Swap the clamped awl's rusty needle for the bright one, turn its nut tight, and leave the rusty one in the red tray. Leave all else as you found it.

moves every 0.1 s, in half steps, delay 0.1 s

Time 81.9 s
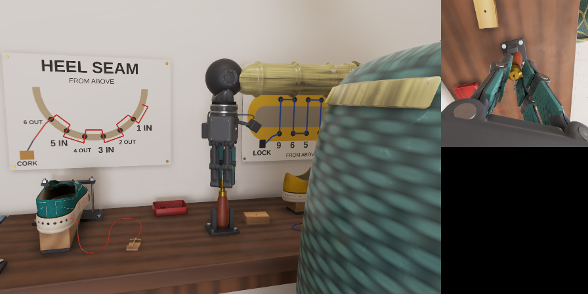C507 R502546449500600500477500403019e620489471

R500500500500552500500
R500500500500576500500
R500500500500594500500
R500500500502602500500
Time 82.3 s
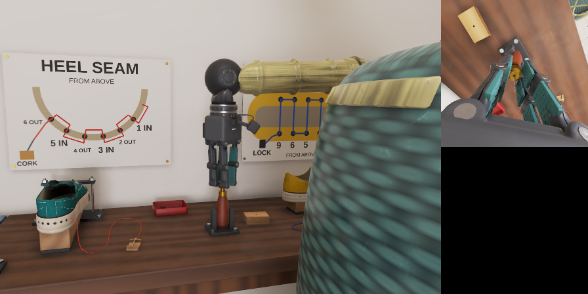C507 R502546449500600500437500422019e620485470

R500500500502602500500
R500500500502604500500e501464484
R500500500502606500500
R500500500502608500500
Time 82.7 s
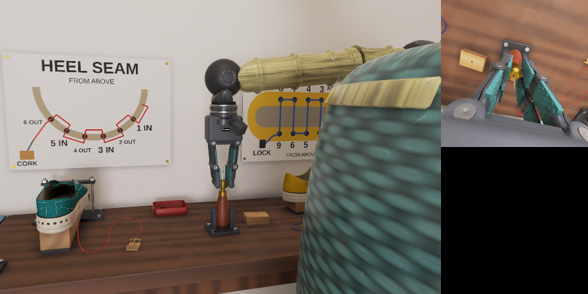C507 R502546449500600500400500500019e620475465

R500500500502608500500
R500500500502608500500
R500500500502608500500
R500500500502608500500
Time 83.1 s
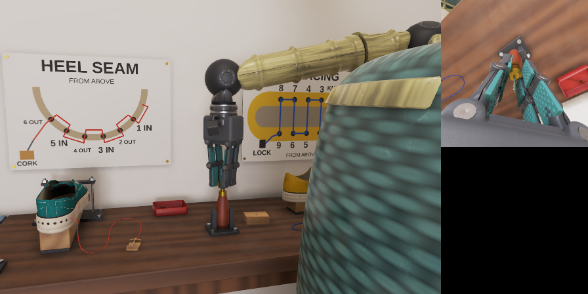C507 R502546449500600500432500573019e619464459

R500500500502608500500
R500500500502608500500
R500500500502608500500
R500500500502608500500
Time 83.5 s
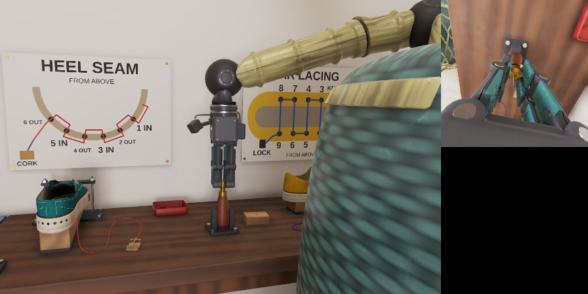C507 R502546449500600499507501600019e617453452

R500500500502608500500
R500500500502608500500
R500500500502608498500
R500500500502608498500
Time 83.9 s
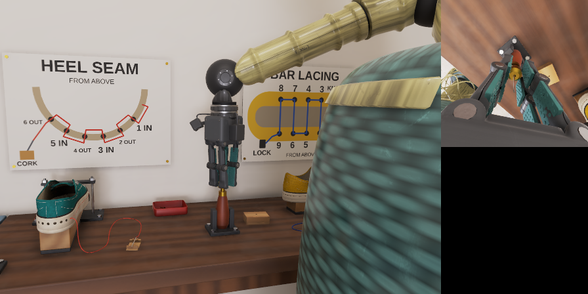C507 R502546449500600499578501563018e612441442

R500500500502608500500e465440434
R500500500502608500500
R500500500502606498500
R500500500502606498500
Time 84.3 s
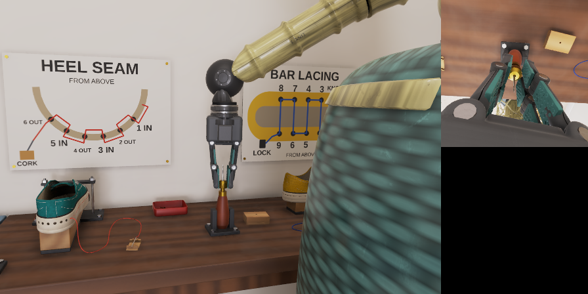C507 R502546449499600499600501495018e607432431

R500498500502608498500e448450422
R500498502502598500500e462466445
R500498502502580500500e491492487
R500498502500552500500e505504510
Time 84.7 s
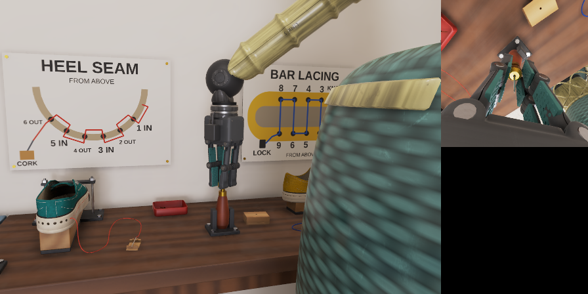C507 R502546449500600500564500424018e598423418

R500498502500522500500
hold
hold
R500498502500498500512
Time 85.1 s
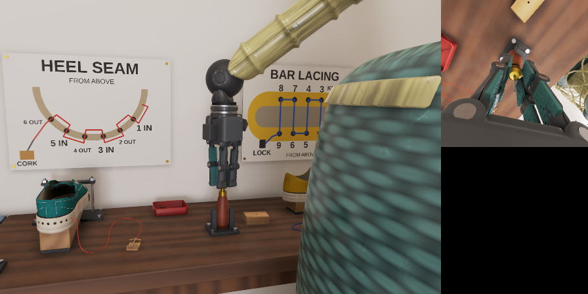C507 R502546449500600500556500417018e599423419

hold
hold
hold
R500500498500492498500e507508512
